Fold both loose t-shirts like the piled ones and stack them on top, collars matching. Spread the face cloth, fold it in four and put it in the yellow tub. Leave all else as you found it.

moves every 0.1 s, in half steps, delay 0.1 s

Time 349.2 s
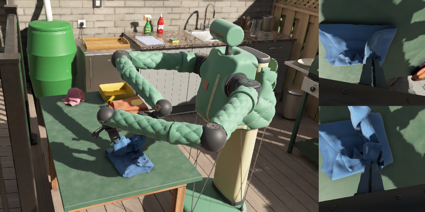C525 R496726631456589514461467586002e458649731 L463725614519589542461468586003e570665546

R524550463508500503500e526514431 L524552463506500505500
R518554471506500502500 L518556468506500502500
R514558476506500502500 L513560474506500502500e510536497
R511558483506500502500 L511558483508500503500e508536499
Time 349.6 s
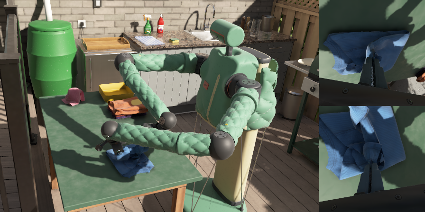C525 R500737623454587519462462584002e463649717 L468737606516587546462462584003e578672542

R510556487505500504500 L510554487506500505500e504536501
R508544493505500504500 L509546492505500504500
R505532497 L504532495
R503514500 L503514500502500501500
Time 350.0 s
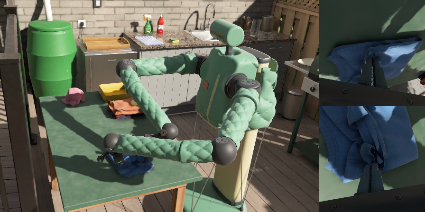C525 R502748621453585522463458583002e467656710 L469748603514586550463458583003e581677541

hold
L500496503
hold
hold
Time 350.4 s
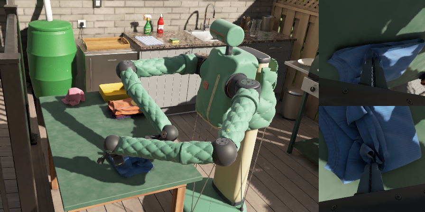C525 R502750620453585522463458583002e467657709 L470749603514585550463458583003e582678541

L502498501
R500496503 L500498503
R499496507 L501498506
hold
hold
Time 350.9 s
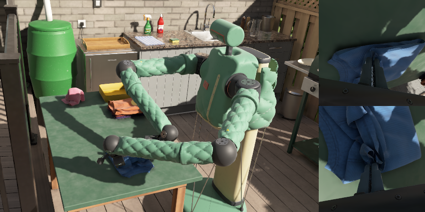C525 R502750621453585522463458583002e467657709 L469749603514585550463458583003e581679541

R500498503
hold
R502498501500500500516 L502498501500500500515
R503496500 L502496501500500497500
R502494497 L503494500
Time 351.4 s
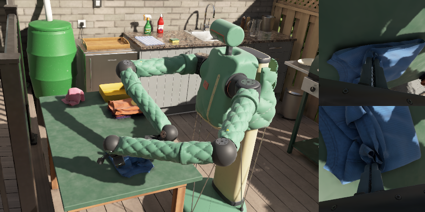C525 R502750621453585522463458583008e467657710 L469750603514585550463458583003e581679541

hold
hold
L500496503
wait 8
R503494500500500500512 L503492500500500500512
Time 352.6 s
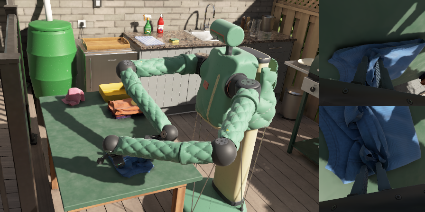C525 R502749620453585522463458583018e467657709 L470749603515585550463458583018e581678541

R505492497 L505492497
L505492497
hold
hold
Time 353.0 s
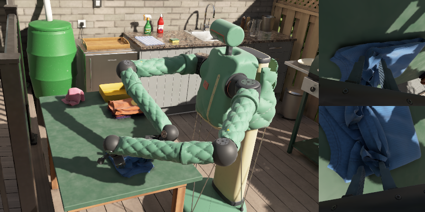C525 R502749619453585523463457583030e467657708 L470748602515585550463458583030e582678541

hold
R500494484496498502493 L513496490498502499493
R499490466492498501488 L523492477495502493488
R501480463484498498500 L524482473489502491500
R503470474478498495500 L516472482483502489500
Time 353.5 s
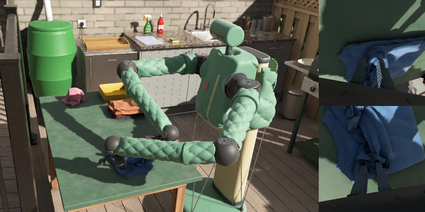C525 R502748615452586519462461584018e468657707 L473748599518586548462461584018e584678540

R502456488473498492500 L510458490476500489500e473462509
R502452497472500490500 L503450500472500488500
R495462516476500491500 L495458516477500490500
R488476534483500492500 L487476536483500492500
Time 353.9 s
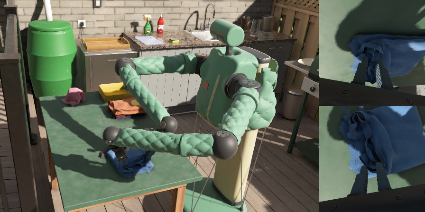C525 R502740612457590503460479589018e464655714 L474740597525591534460478589018e581669541

R478488554487500494500 L479488555487500494500
R472492567488500496500 L474492569487500494500
R471496572491500495500 L471494572489500494500e431494539
R475500564492500497500e476508575 L475500564492500497500
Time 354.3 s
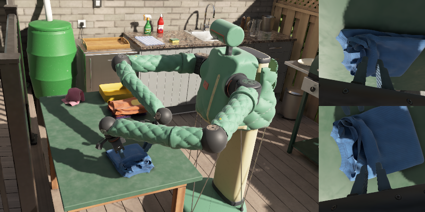C525 R497738623461592494459489591018e458655729 L470738608529592525459488590018e571666545

R479512555e484510556 L478510554
R484518543 L484518543
R490524533 L490524533
R491518524 L493516522
